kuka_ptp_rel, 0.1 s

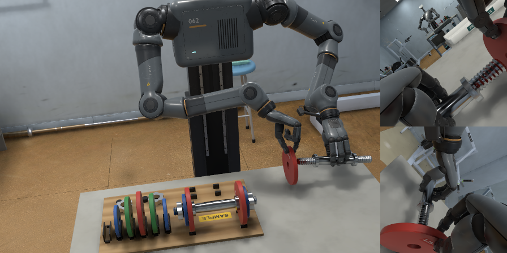R joints 27 11 -67 103 4 -58 2, 449 181 980, 42 0 -91, 26 96 11, 0, tips 17 34 123, 24 56 125, 6 45 63, -14 43 56. L joints -24 59 -24 118 -13 -30 69, 448 324 915, 24 -1 -97, -97 1 -24, 24, tips 17 -26 124, 25 -66 125, 6 -67 124, -14 -67 121. Torso joints 799. Base. Camera 1742 -212 1775, -89 5 -46, 11 99 -9

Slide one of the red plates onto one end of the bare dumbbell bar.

R: PTP_REL {A1 0.96, A2 -1.84, A3 -0.38, A4 -1.19, A5 -0.54, A6 -2.72, A7 0.66}
R: GRIP(0.0)
L: PTP_REL {A1 -0.03, A2 0.00, A3 0.03, A4 -0.02, A5 0.00, A6 0.05, A7 0.01}
L: GRIP(8.7)
